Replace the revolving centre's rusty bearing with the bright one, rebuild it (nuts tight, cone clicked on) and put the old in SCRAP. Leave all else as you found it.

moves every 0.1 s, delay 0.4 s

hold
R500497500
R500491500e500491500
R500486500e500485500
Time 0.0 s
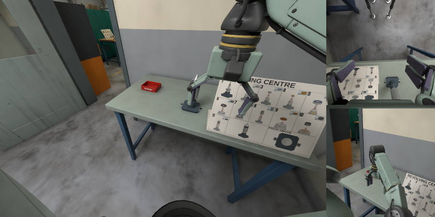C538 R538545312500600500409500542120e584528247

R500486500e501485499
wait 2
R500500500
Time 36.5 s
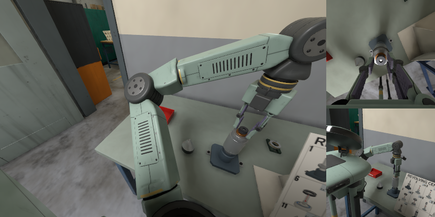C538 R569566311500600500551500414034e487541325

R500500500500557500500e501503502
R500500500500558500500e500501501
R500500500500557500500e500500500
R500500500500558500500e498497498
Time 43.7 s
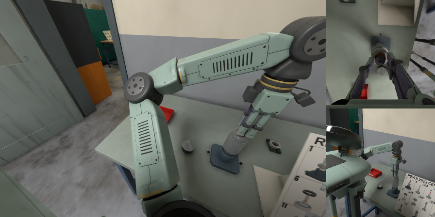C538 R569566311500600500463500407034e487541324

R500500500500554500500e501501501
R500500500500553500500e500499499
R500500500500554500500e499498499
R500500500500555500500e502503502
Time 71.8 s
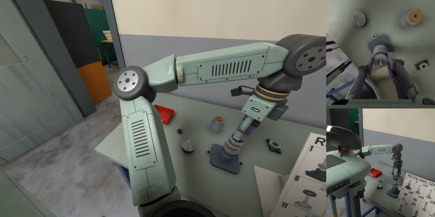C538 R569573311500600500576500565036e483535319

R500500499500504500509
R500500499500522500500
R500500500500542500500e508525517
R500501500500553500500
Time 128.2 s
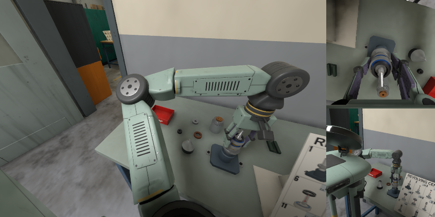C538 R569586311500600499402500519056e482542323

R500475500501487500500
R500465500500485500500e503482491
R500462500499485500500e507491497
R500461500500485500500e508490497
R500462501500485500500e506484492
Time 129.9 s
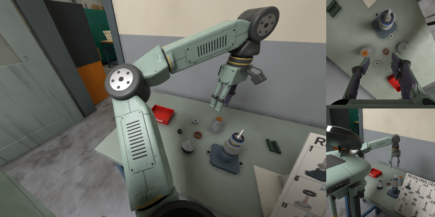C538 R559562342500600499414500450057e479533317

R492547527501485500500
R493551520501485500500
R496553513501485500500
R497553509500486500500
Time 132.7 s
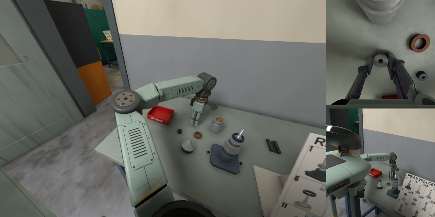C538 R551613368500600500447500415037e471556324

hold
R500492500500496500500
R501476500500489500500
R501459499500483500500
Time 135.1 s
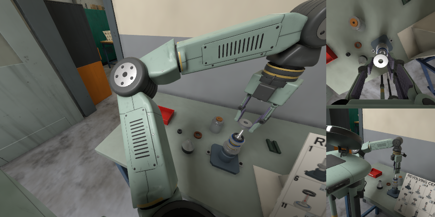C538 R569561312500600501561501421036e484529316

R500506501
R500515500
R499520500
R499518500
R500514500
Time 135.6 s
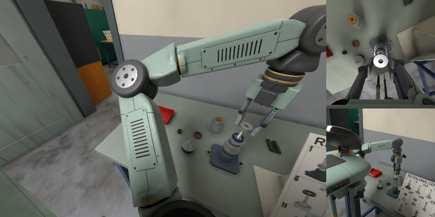C538 R569562311500600500564500423036e484530317

R500512500
R500509500
hold
hold
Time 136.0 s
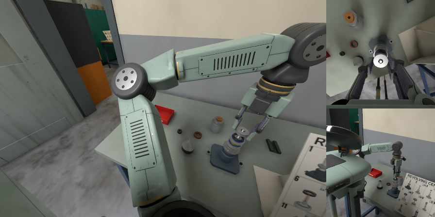C538 R569569311500600500564500423036e483533319

R500503500500521500500
R500503500500542500500
R500502500500552500500
R500502500500553501500e508518511
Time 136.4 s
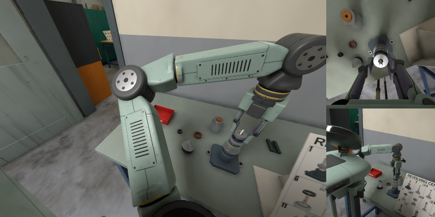C538 R569572311500600500564500423036e482534319

R500502500500553501500e505510506
R500502499500553500500e502505503
R500502499500554500500e500500500
R500502499500555500500e499497498
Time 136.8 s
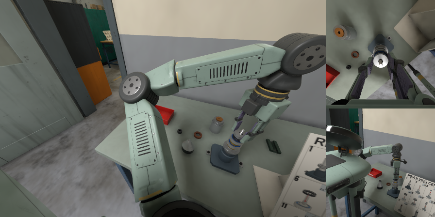C538 R569572311501600500531500405036e485542324

R500502499500553500500e501502501
R500502499500554500500e501502501
R500502499500554500500e500500500
R500502499500553500500e499499499
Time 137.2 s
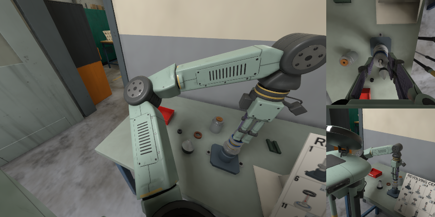C538 R569572311501600500449500414036e486544325

R500502499500554500500e500500500
R499501499500554500500e500501501
R499501499500553500500e500502501
R499501499500553500500e500501500
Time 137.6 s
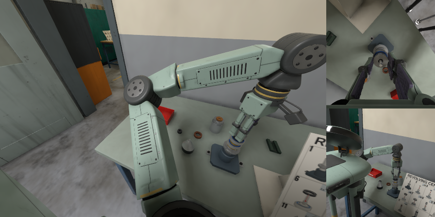C538 R569572311500600499404500472036e486544325

R499501499500554500500e498498498
R499501499500555500500e502505503
R499501499500554500500e504508505
R499501499500549500500e504509505
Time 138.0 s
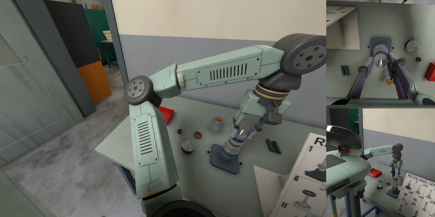C538 R569572311500600500411500546036e486544325

R499501499500532500500
hold
R499501500500503500500
hold
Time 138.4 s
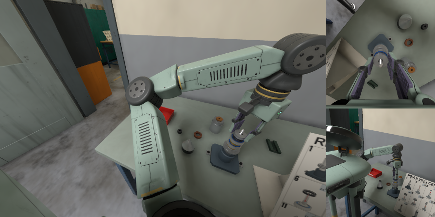C538 R569572311500600500459500591036e487545326

hold
R499501500500500501510
R499501499500496501509
R500500499500477500500e492486492
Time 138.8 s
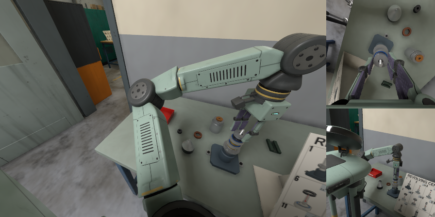C538 R569572311500600500495500600036e488547327

R500500500500456499500
R500499501500444500500e485468480
R500500500500442500500e490476485
R500500500500443500500e495487492
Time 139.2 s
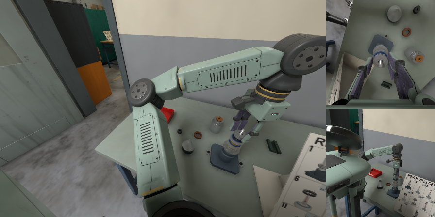C538 R569572311499600500493500600043e488547327

R500500500500442499500e497496497
R500500500500443500500e499500499
R500500500500443500500e500501500
R500500500500442500500e499499499
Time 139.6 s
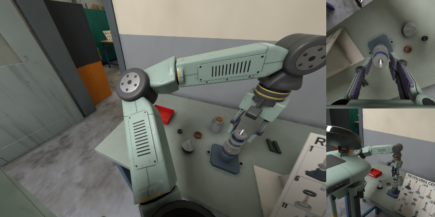C538 R569572311499600500430500572046e483536321

R500500500500443500500e499500500
R500500500500443500500e500502501
R500500500500443500500e500503502
R500500500500441500500e500501501
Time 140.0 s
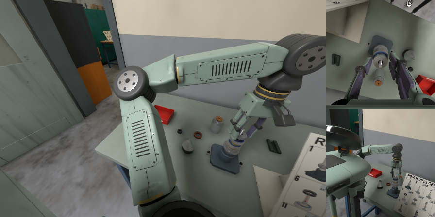C538 R569572311500600500400500496046e483535320

R500500500500442500500e499498499
R500500500500441500500e499497498
R500500500500443500500e499499499
R500500500500443500500e501504502
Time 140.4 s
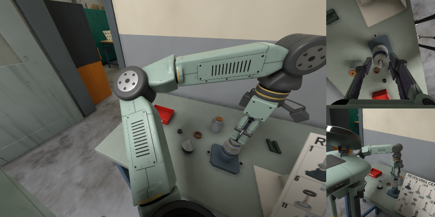C538 R569572311500600500435500424046e483535320

R500500500500442500500e501504503
R500500500500442500500e500500500
R500500500500443500500e499497498
R500500500500443500500e500499499
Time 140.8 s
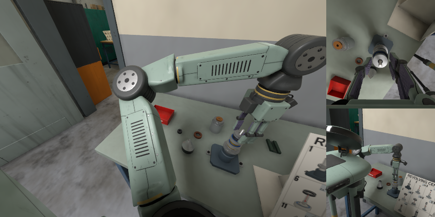C538 R569572311500600500512500401046e482535320

R500500500500442500500e500499500
R500500500500441500500e501503502
R500500500500443500500e501501501
R500500500500442500500e500499499
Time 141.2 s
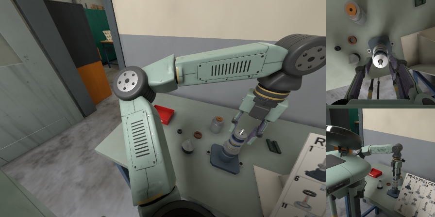C538 R569572311500600500581500442046e482535320

R500500500500442500500e499495497
R500500500500442500500e498490493
R500500500500446500500
R500500500500465500500
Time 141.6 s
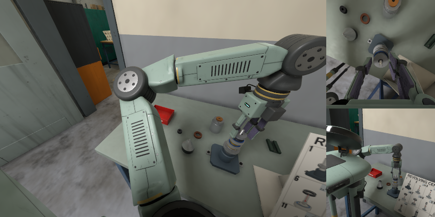C538 R569572311500600500599500510046e483535320

hold
hold
R500500500500500500500
hold
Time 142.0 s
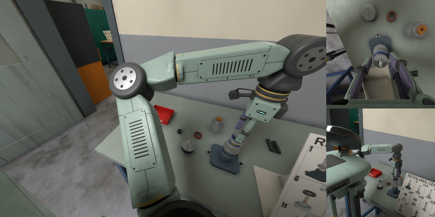C538 R569573311500600500560500580046e481531317

hold
R500500501500501500479
hold
R500500500
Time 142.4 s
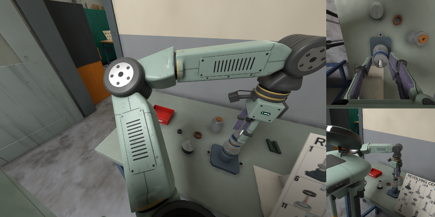C538 R569573311500600500542500591046e481529315

R500500499500504500500
R500500500500523500500e505517513
R500500500500544500500
R500501500499556500500
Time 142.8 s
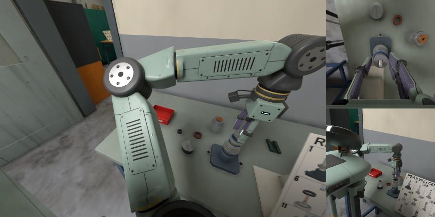C538 R569572311500600500542500591046e481529315

R500501499500558500500
R500501499500559500500e511524515
R500501499500559500500e508515509
R500500499500559500500e503507504
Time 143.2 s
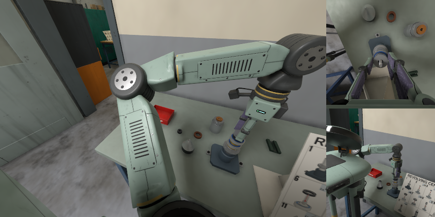C538 R569572311500600501560500580037e482535320

R500500499500558500500e500500500
R500500499500558500500e498497498
R500500499500559501500e500499500
R500500499500559501500e502501501
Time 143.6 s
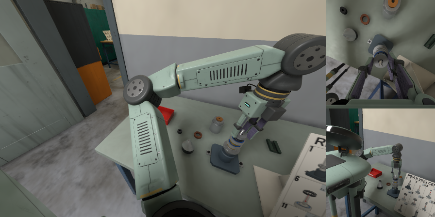C538 R569572311500600501600500499036e486544325

R500500499500557500500e501500500
R500500499500558500500e499498499
R500500499500558500500e500500500
R500500499500559500500e501500500
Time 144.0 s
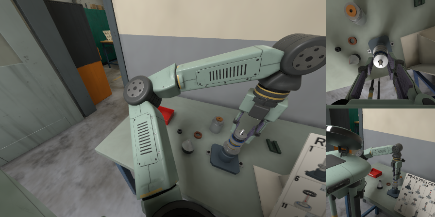C538 R569572311501600500567500426036e486544326

R500500499500559500500e500499499
R500500499500558500500e499498499
R500500499501557500500e501500500
R500500499501559500500e501501501
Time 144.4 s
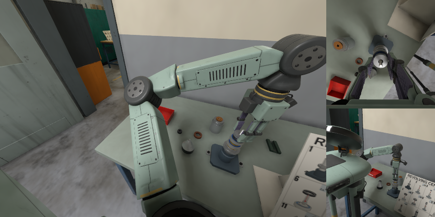C538 R569572311501600500491500400036e486544326

R500500499500558500500e500499500
R500500499500557500500e499498499
R500500500500557500500e500500500
R500500500500559500500e500502501
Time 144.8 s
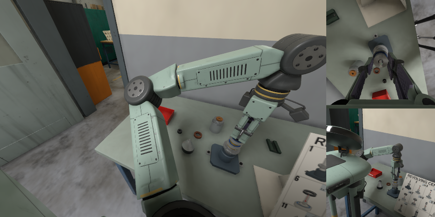C538 R569572311500600500421500439036e486544326

R500500500500558500500e499500500
R500500500500558500500e499499499
R500500500500558500500e502504502
R500500500500558500500e502504502
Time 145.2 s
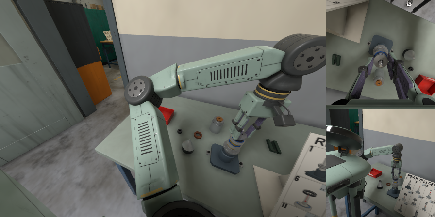C538 R569572311500600500400500507036e487544326

R500499500500554500500e504508505
R500499500500534500500
R500499500500514500500
hold
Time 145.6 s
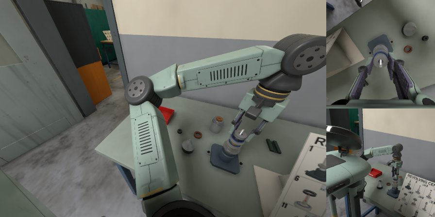C538 R569572311500600500438500579036e487545326

hold
hold
hold
hold
